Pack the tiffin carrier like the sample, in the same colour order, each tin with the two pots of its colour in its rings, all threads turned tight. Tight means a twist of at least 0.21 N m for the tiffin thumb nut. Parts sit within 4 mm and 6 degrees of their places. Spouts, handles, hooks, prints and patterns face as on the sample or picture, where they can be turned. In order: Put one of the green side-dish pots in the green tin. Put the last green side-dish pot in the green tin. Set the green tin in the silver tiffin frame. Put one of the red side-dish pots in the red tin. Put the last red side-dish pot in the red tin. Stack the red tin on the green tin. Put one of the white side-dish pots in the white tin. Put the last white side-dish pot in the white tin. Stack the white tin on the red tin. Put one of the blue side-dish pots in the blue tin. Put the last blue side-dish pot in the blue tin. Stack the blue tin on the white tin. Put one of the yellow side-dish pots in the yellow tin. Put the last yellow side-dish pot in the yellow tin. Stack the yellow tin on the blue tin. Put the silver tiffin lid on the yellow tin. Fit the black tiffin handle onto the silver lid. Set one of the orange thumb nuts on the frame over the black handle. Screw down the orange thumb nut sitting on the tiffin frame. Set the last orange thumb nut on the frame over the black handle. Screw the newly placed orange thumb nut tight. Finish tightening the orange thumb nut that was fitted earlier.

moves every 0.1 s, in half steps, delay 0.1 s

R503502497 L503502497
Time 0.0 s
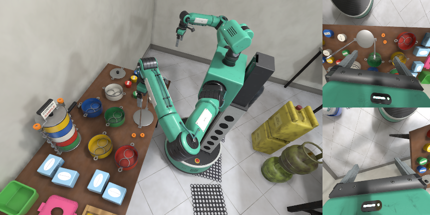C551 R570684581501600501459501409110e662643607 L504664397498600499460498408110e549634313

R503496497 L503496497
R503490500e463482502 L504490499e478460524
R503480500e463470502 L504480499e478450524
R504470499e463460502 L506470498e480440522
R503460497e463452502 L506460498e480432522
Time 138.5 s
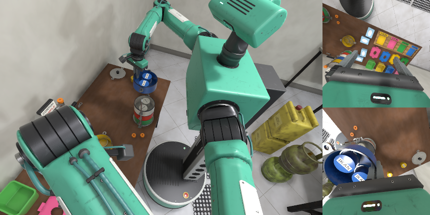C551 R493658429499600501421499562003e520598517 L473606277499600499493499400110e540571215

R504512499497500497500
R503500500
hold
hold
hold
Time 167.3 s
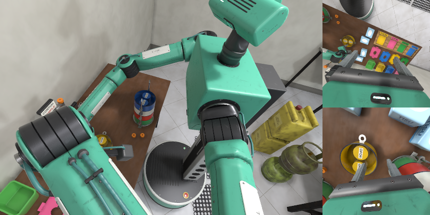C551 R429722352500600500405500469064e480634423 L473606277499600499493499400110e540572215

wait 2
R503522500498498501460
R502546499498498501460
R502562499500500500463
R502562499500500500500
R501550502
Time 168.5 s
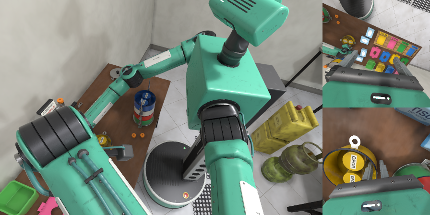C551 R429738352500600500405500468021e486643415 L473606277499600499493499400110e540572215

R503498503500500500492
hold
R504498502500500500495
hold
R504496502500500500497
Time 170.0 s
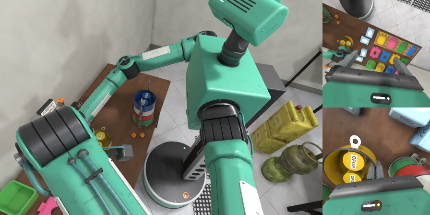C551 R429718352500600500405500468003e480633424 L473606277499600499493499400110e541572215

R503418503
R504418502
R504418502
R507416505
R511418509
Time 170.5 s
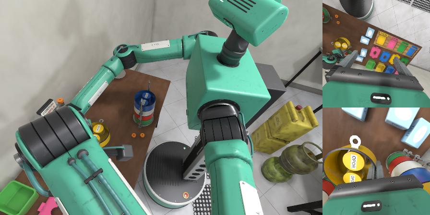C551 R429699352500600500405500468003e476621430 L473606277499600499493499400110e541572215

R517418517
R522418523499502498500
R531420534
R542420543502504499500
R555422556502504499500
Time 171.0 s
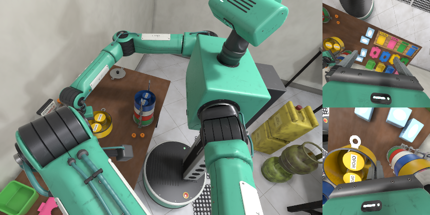C551 R436679359499600499405499470003e475610443 L473606277499600499493499400110e541572215

R568424568502506499500
R578430581500508497500
R583436587500508497500
R587442591500506497500
R589444590502506499500
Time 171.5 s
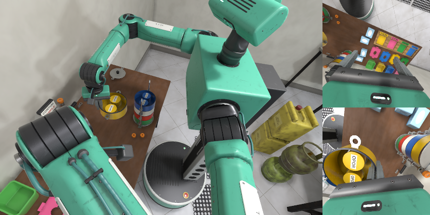C551 R455661379499600499403499476003e480600469 L473606277499600499493499400110e541572215

R589444590502508499500
R589444590500508497500
R588448593500506497500
R588458593500506497500e566474591
R584480588
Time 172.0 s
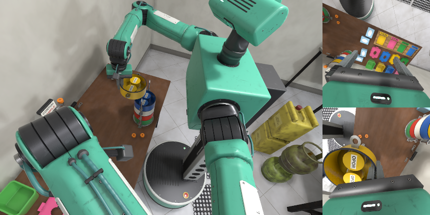C551 R477648402499600499402499481003e495593494 L473606277499600499493499400110e541572215

R575510578
R559536561
R536552537
R518554519
R508546506
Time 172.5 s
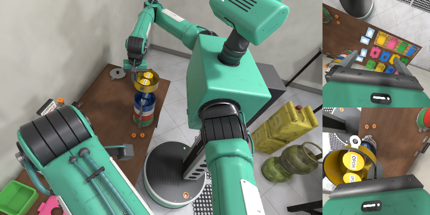C551 R489657416499600499402499482003e506599507 L473606277499600499493499400110e541572215

R505530503
R506512500502500499500
hold
hold
hold
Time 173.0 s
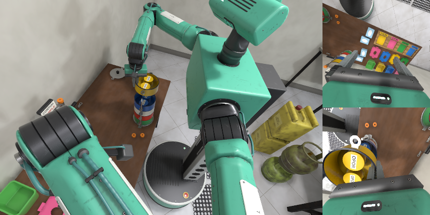C551 R490661416499600500402499482003e506601507 L473606277499600499493499400110e541572215

R501496502
hold
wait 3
R503498500500500497500
hold
hold
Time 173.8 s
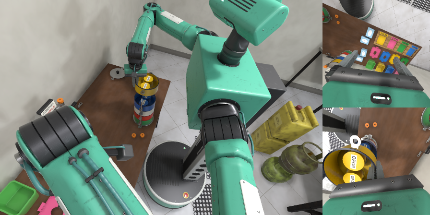C551 R490661416500600500402500482003e506601507 L473606277499600499493499400110e541572215

hold
R503512500
R503526500500500497500
R501536502
R501538502
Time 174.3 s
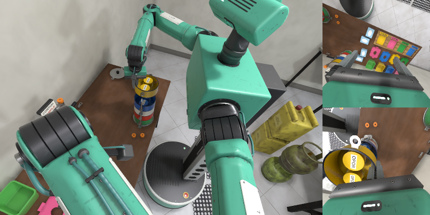C551 R490666416501600500402501482003e506604506 L473606277499600499493499400110e541572215

R501534502499500498500e500512500
R501524502
R503510500
hold
hold
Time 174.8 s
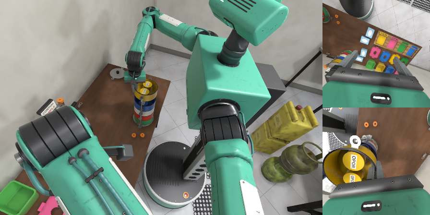C551 R489672415501600500402501482003e506606506 L473606277499600499493499400110e541572215

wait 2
R503504503502498499500
R503512503
R503520503
R501526502
R501532502
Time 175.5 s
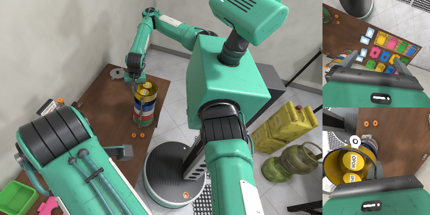C551 R489677416501600500402501481003e506609506 L473606277499600499493499400110e541572215

R504538502
R504534502
R503522500
R503508500
hold
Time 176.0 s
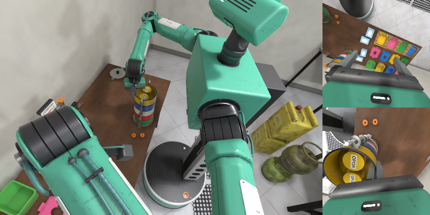C551 R489684416501600500402501481003e506613505 L473606277499600499493499400110e541572215

R504500502
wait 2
R504500502500500500533
R504496502
R503478500
R501452502
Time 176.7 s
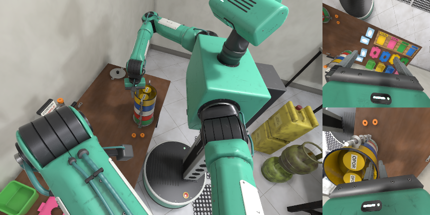C551 R490684416501600500402501481036e506612505 L473606277499600499493499400110e541572215

R500422506
R497406518e513444518
R483424551500508500500
R468460587500520500500
R461506609499534498500
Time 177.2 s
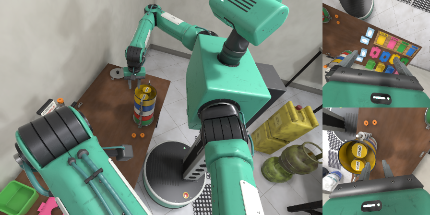C551 R486665425501600500401501488036e514602513 L473606276499600499493499400110e541572215

R459538616500544500500
R459558616500554500500
R457564611501560502500
R459568610501566502500e550512523
R459568610501572502500
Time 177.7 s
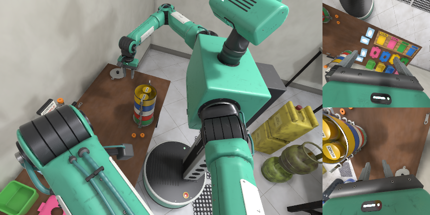C551 R474680455501600499407501536036e533606524 L473606277499600499493499400110e541572215

R459566610501574502500
R459564610500576500500
R458564608500578500500
R458566608501578502500
R458566608501576502500e493518495
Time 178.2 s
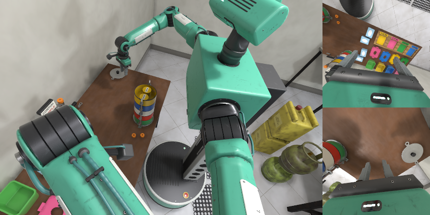C551 R463697483501600499452501588036e539610526 L473606277499600499493499400110e541572215

R458566608501574502500e485518492
R458566608501570502500e480522488
R459566607501566502500e470528483
R460562604501560502500
R460560596501552502500
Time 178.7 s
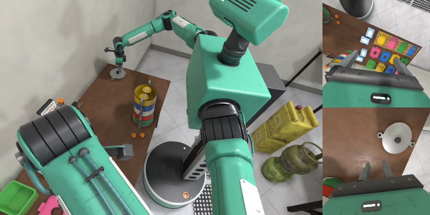C551 R453713510501600499507500600036e533616523 L473606277499600499493499400110e541572215

R466552584501540502500
R471542566501530502500
R479528546501518502500
R486520530501510502500
R493508516501506502500
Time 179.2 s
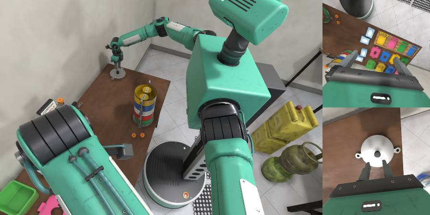C551 R445725528500600500536500593036e525624517 L473606277499600499493499400110e541572215

hold
R500498497
hold
hold
hold
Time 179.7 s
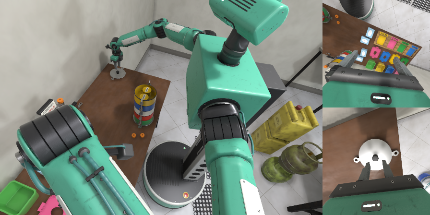C551 R444726530500600500538500593036e525625516 L473606277499600499493499400110e541572215

hold
R500496497
hold
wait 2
R502520496500500500509
R500542494
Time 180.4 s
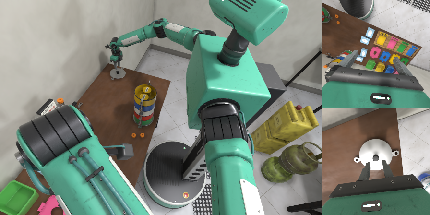C551 R444729529500600500538500593045e524626516 L473606277499600499493499400110e541572215

R502554496
R500552497
R502542499
R502528499
hold
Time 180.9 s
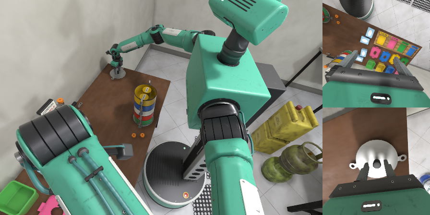C551 R444740528500600500538500593045e520633510 L473606277499600499493499400110e541572215

R503502500
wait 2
R502498499
hold
R502498499498500501492
hold
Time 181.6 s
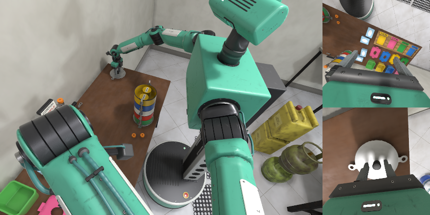C551 R444740528500600500538500593037e520634510 L473606277499600499493499400110e541572215

R503498500500500500492
hold
R502496499500500500492
hold
R503496500500500500492
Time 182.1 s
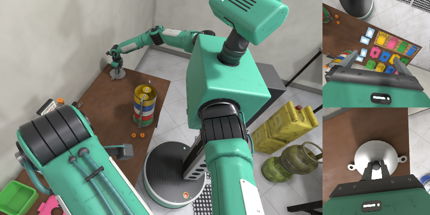C551 R444740528500600500538500593025e520634510 L473606277499600499493499400110e541572215

hold
R503484500
R502460499
R505428493
R510400481
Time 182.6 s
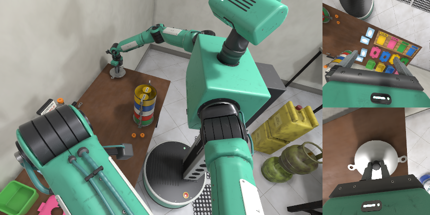C551 R444733528500600500538500593024e523629514 L473606277499600499493499400110e541572215

R518384469
R525378458e546430542
R530376449
R532376442
R535374439
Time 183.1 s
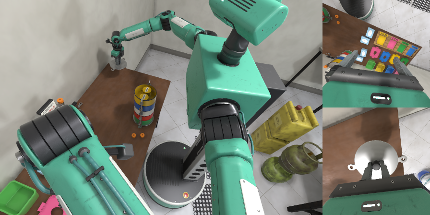C551 R450702517500600500538500593024e536612525 L473606277499600499493499400110e541572215

R537374438
R537374438
R535374436
R534376438
R534378438e512470505
